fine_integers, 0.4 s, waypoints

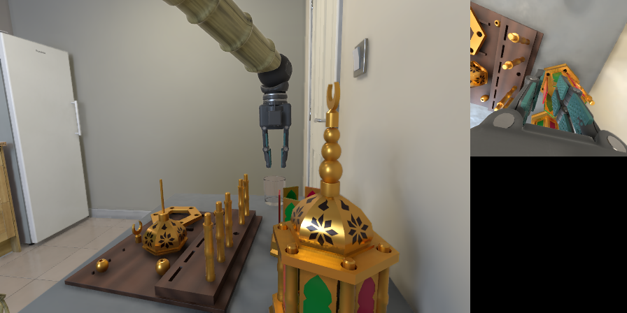R 923 -71 216, 1 -1 -100, 89 -45 1, 26. Base. Camera 637 -674 334, 27 95 -16, 96 -28 -3
92268,-7102,21643,26635,16440,110,2580,0,0,0

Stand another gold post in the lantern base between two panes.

84650,-1900,19727,26690,16484,31,2581,15,1,1
